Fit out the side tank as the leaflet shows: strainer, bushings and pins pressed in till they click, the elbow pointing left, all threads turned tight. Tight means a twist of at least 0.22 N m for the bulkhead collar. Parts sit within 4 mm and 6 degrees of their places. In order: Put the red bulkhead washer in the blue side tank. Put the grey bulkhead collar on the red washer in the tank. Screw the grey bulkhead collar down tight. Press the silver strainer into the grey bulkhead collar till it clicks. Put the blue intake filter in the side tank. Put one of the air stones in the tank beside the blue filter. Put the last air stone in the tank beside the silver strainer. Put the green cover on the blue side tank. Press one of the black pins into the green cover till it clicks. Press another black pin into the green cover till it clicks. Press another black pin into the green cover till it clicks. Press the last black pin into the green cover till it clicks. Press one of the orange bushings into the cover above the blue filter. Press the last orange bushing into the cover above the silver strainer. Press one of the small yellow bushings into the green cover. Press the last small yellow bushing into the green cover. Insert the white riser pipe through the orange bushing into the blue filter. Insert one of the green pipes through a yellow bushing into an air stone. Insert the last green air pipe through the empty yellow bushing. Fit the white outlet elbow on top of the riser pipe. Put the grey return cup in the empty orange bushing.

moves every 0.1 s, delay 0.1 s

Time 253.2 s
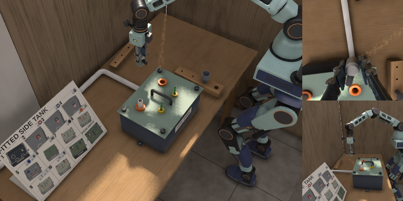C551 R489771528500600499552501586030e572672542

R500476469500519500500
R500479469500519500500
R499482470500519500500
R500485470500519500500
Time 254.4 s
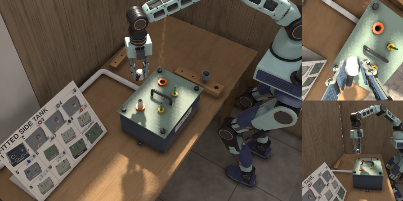C551 R489757489500600500599500516030e570672517

R500520472500517500500
R500520478499514500500
R500516486499509500500
R500509493500505501500
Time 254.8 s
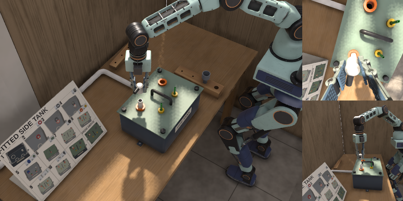C551 R489765478500600500600500493030e568677510

hold
R500500500500500500500
hold
hold
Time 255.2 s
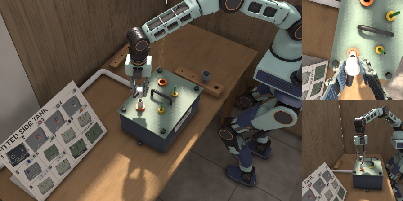C551 R489767477499600500600501490030e568677510

R500510500
R500520500499501500500
R500522500
R500516500
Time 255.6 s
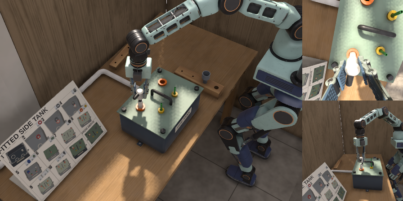C551 R489772477500600499599500490030e567679510

R500513500
R500513500e497505503
R500512500
R500511500
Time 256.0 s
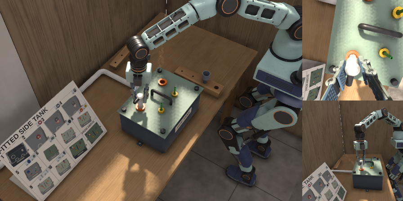C551 R489778477500600499599500489030e566682510

R500507500
hold
hold
R500502500500500500523
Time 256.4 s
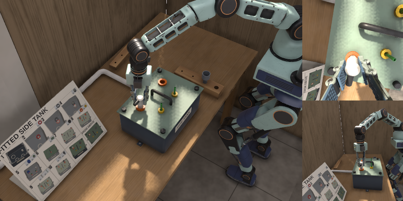C551 R489780477500600499599500489030e566682510

hold
hold
hold
hold
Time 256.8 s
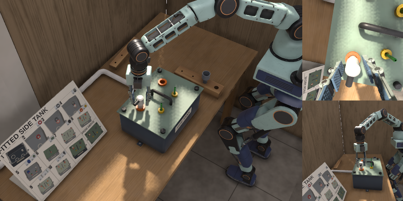C551 R489781477500600499599500489053e566682510

hold
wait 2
R501487500
R503474502500499500509
R511467509500495500500
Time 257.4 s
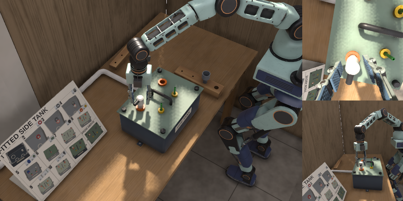C551 R490775477500600499600500490053e567679511

R521469517500491500500
R532475525500487500500
R539482529500484499500
R543490532501482499500e529463529
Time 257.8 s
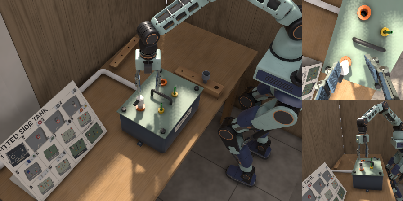C551 R500765485499600499600501505062e574666517

R543497533501481499500
R544502534500481499500
R544505534500481499500
R544509534500481499500
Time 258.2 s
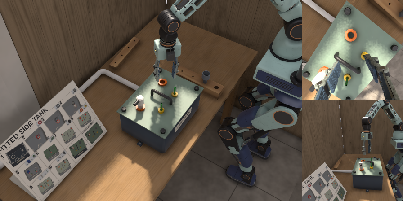C551 R519764499498600499594502533062e587650529

R544511533500481498500
R543514532500482498500
R542517532501482499500
R540520531501483499500e516492517
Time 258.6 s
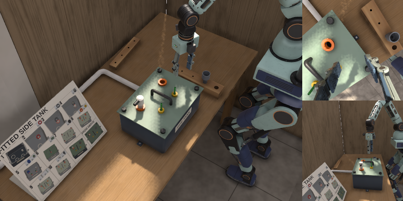C551 R538770514499600499581501558062e599642537

R539522531500483499500
R539525530500483499500
R539527529501484499500
R535529526501486499500
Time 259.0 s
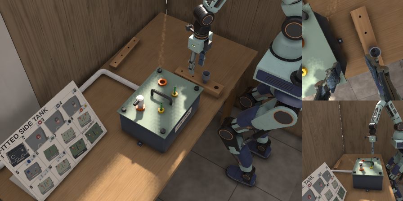C551 R555780527499600499564501577062e605640544

R531530524500487500500
R524525518500490500500
R517518512500493499500
R507509505
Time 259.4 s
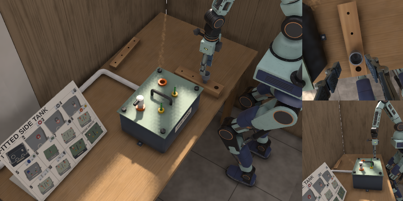C551 R567792536500600499549501587062e604642549

hold
R500500500501500500500
hold
hold
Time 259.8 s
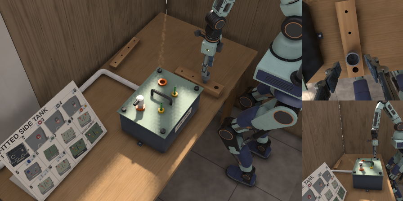C551 R568793537500600500548500588062e602643549

R500508501500500500492
R500516501
R500519500
R500517500
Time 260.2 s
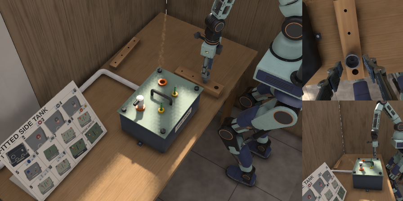C551 R568799537500600500548500588054e597646548

R500515500
R500513500
R501508500
hold
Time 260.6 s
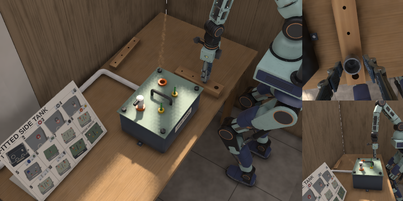C551 R568804537500600499548500588054e592649546

R500500500
R500500500500500500460
R500500500500500500460
R500500500500500500460
R500500500500500500460
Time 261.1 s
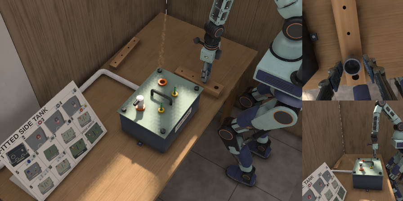C551 R568804537500600500548500588042e591650546

R500500500500500500490
R500500500500500500490
R500500500500500500490
hold
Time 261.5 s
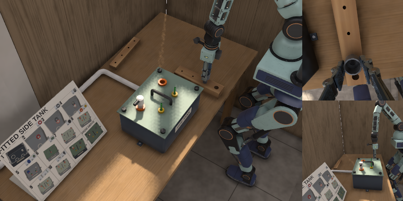C551 R568804537500600500548500588039e591650546

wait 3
R500488500
R500474500
R500460500e539477512
R498454499e544476509
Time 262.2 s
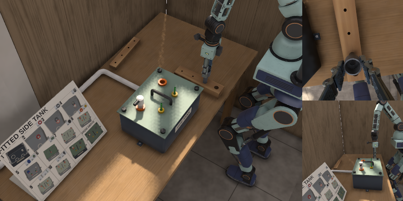C551 R568797537500600500548500588039e597646547

R493450497e543477502
R486452494e534482496
R476458489500499499500e520490493
R468465485500498499500e505497495
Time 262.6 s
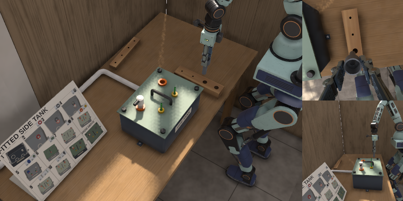C551 R564776535500600500548500588039e615636548

R460470482500498500500
R456476481499498500500
R454483480499497500500
R453488479
